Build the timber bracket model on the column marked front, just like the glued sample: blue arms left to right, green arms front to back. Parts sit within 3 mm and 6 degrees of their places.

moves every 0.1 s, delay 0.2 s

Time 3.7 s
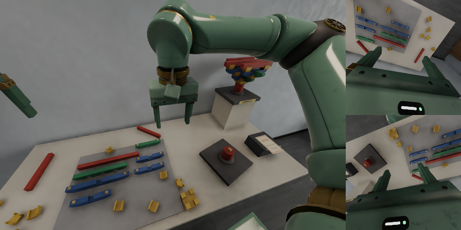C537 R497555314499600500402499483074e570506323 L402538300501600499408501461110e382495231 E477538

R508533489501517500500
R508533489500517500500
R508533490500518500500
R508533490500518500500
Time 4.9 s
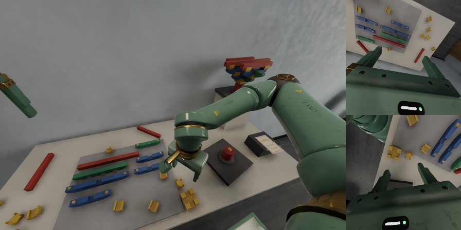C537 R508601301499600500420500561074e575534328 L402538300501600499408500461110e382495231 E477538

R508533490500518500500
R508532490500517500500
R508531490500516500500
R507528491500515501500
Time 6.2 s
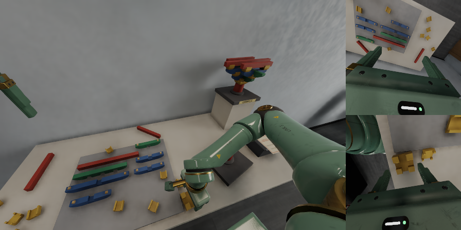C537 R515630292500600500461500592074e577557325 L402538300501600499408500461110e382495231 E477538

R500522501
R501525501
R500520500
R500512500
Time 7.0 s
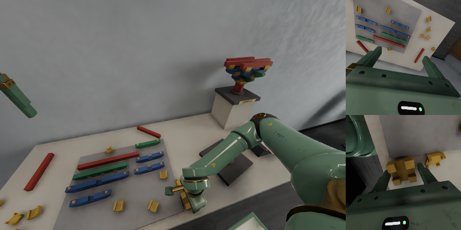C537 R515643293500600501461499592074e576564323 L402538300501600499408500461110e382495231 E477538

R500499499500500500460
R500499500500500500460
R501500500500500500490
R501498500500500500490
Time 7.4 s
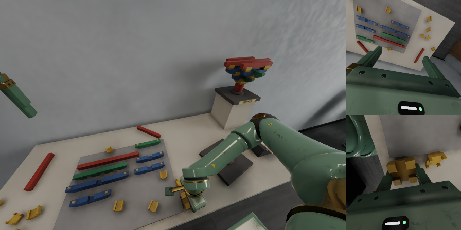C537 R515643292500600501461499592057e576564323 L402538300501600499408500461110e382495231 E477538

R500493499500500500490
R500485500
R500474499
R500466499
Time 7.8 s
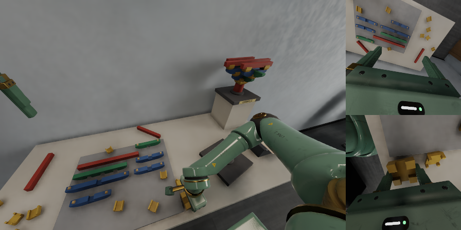C537 R515642292500600501461499592057e577563323 L402538300501600499408500461110e382495231 E477538

R500471499
R500482500
R500491500
hold
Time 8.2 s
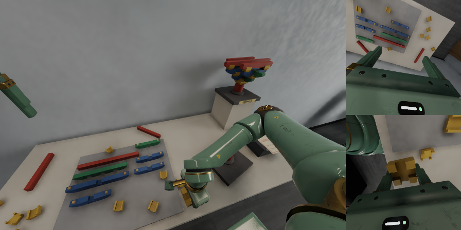C537 R515629292499600501461499592057e578557325 L402538300501600499408500461110e382495231 E477538

hold
hold
R503494506
R508488514500499500500
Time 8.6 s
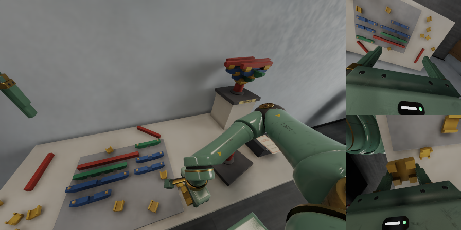C537 R515627292500600501461499592057e578555326 L402538300501600499408500461110e382495231 E477538

R514480525500498500500
R519473533500498500500
R523471538500498499500
R525474539500497499500
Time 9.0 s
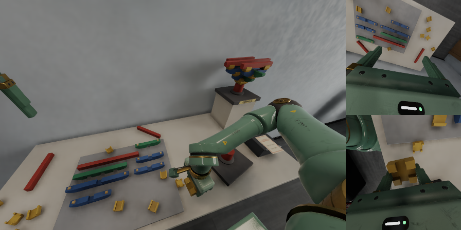C537 R519621301499600501460499591057e585550324 L402538300501600499408501461110e382495231 E477538

R528478539500497499500
R531482539500497500500
R536489537500497500500
R540496535500497499500
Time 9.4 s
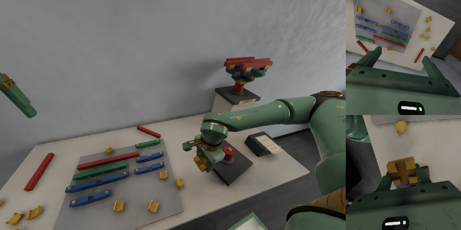C537 R531610318500600500456500590057e601540316 L402538300501600499408501461110e382495231 E477538

R543500531500497499500
R546501527501497499500
R548501523501497499500
R549503520500497499500
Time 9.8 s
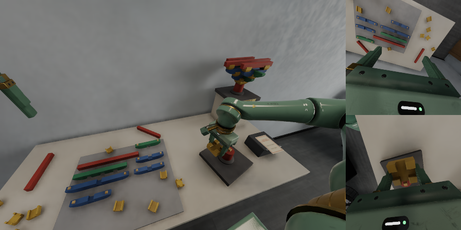C537 R549608333500600500451500587057e613538305 L402538300501600499408501461110e382495231 E477538

R548506517500498499500
R544508513501498499500
R533507508501498499500
R520505504
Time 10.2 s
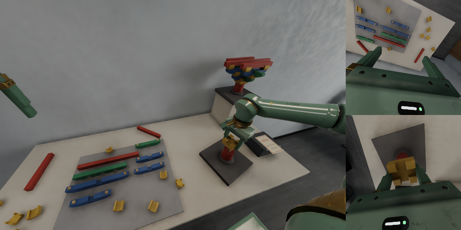C537 R570610342500600501448500585057e621539293 L401538300501600499408501461110e382495231 E477538

R509503502
hold
hold
R500499499
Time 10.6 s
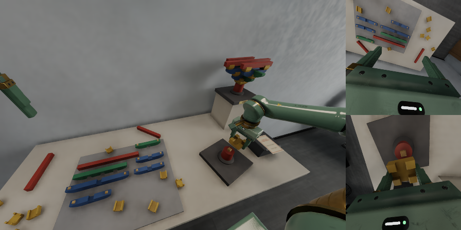C537 R578612344501600501447499585057e623539289 L401538300501600499408500461110e382495231 E477538

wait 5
R493501498
R486503496
R485505495
R488505496
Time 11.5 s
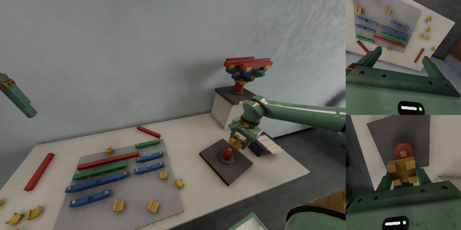C537 R577612344501600501447499585057e623539290 L402538300501600499408500461110e382495231 E477538

R491505497
R494505498
R497505498
R499505499
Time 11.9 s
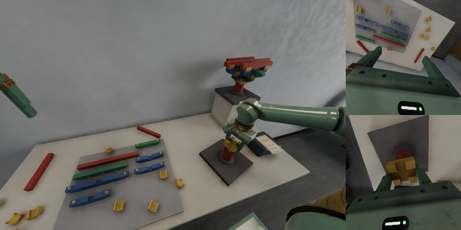C537 R571615342501600501447500585057e621539293 L402538300501600499408500461110e382495231 E477538

R500505500
R500505500
R500505500
R500506500
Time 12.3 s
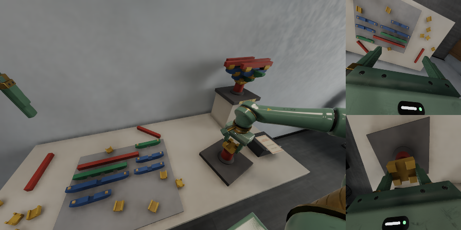C537 R570617342501600501447500585057e621540294 L402538300501600499408500461110e382495231 E477538

R500505500
hold
hold
hold
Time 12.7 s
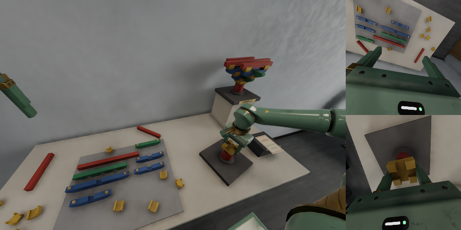C537 R570620342501600501447500585057e620540294 L402538300501600499408500461110e382495231 E477538

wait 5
R500499500500500500515
R500499500500500500512
hold
hold
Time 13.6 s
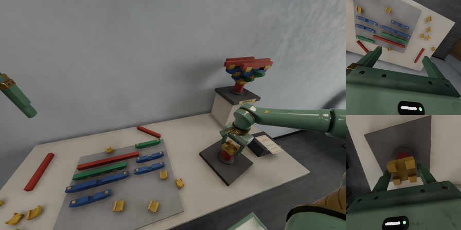C537 R570620342501600501447500585072e620540294 L402538300501600499408500461110e382495231 E477538

R501496499
R501489499
R500482500
R500476499
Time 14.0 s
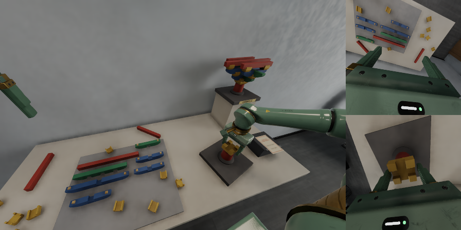C537 R570618342501600501447500585069e621540294 L402538300501600499408500461110e382495231 E477538

R496477498500501500500
R488483496500502500500
R476491492500502500466
R462500488500503500500e486496523
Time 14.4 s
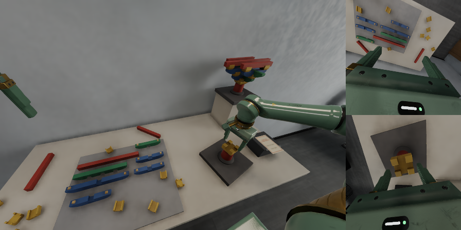C537 R569609341501600501448499585069e622539292 L401538300501600499408500461110e382495231 E477538

R453507485499504500500
R450509484500504500500
R450511483500503500500
R450511484500503501500
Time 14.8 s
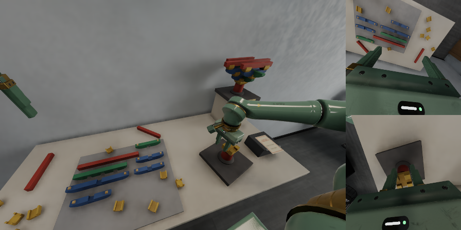C537 R552610336501600501452500588035e616538301 L401539300501600499408500461110e382495231 E477538

R450511484500504501500
R450511484500504501500
R449511485500503501500
R449511484500503501500e451508525
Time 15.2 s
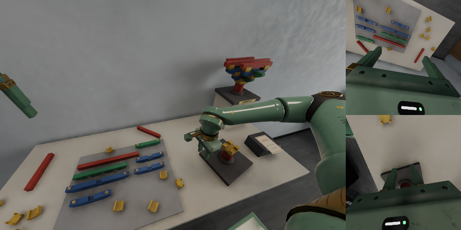C537 R529615329501600501457500590035e601540316 L401539300501600499408500461110e382495231 E477538

R450511484500504501500e450511520
R450511485500504501500e449513516
R449512484500504501500e448515512
R449512484500504501500e448517507
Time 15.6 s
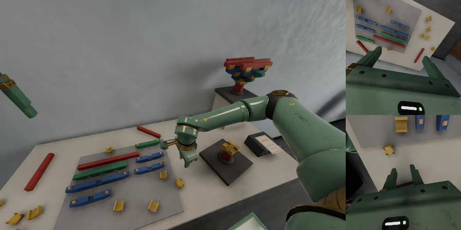C537 R507620322501600500462500592035e580544327 L401539300501600499408500461110e382495231 E477538

R449511484500503501500
R449511484500503501500
R451511485500504501500
R453511486501504501500
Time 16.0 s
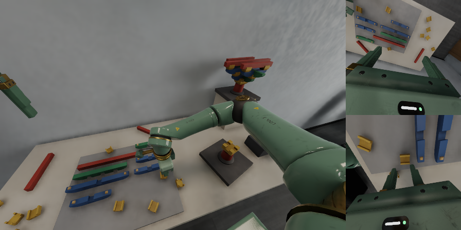C537 R485625314501600500467500594035e556551330 L401539300501600499408500461110e382495231 E477538

R461509488
R474505492500501501500
R486502496
R495501498
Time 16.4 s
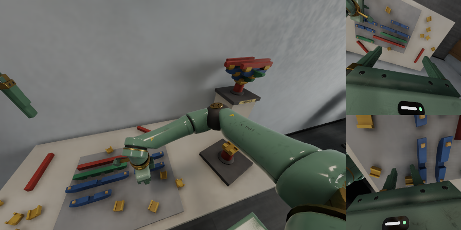C537 R466629308501600500471500596035e536556327 L402539300501600499408500461110e382495231 E477538

hold
hold
hold
B501506500
B502518500
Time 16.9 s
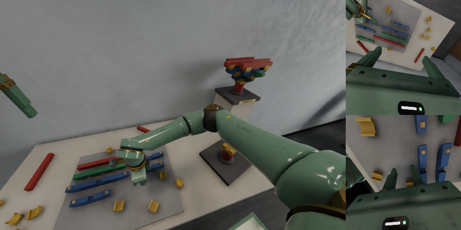C537 R464630308500600500472500596035e533557326 L402539300501600499408500461110e382495231 E477538

B503529500
B504538501
B505546501
B506550500
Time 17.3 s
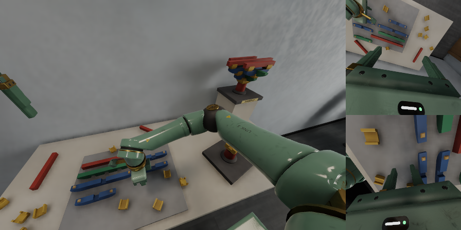C537 R464630308500600500472500596035e532557326 L401538300501600499408500461110e381495231 E477538

B506551500
B506549501
B505544501
B504536500
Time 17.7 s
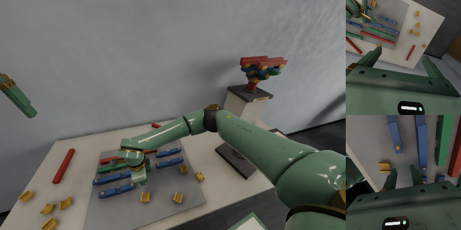C537 R464630308500600500472500596035e533557326 L401539300501600499408500461110e382495231 E477538

B503525500
B502513500
hold
hold
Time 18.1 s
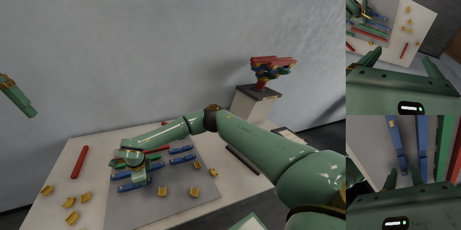C537 R464630308500600500472500596035e534557326 L402539300501600499408501461110e383495231 E477538

hold
hold
hold
hold
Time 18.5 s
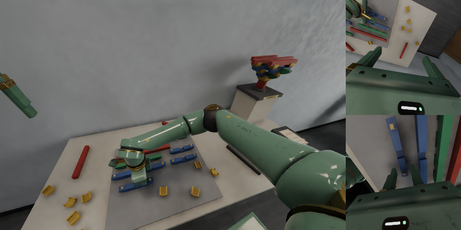C537 R464630308500600500472500596035e532557326 L401538300501600499408500461110e382495231 E477538

R501500500
R500505498
R499511497500501500500
R498515498
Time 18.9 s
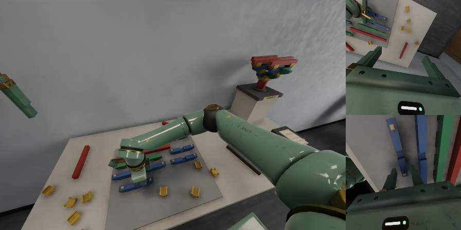C537 R464630308500600500472500596035e533557326 L401539300501600499408500461110e382495231 E477538

R499517499
R500514499
R500509500
R501505500
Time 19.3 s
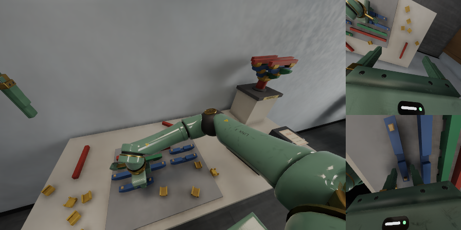C537 R463636307500600500473500596035e532561324 L401539300501600499408500461110e382495231 E477538

hold
hold
hold
R500499500500500500464
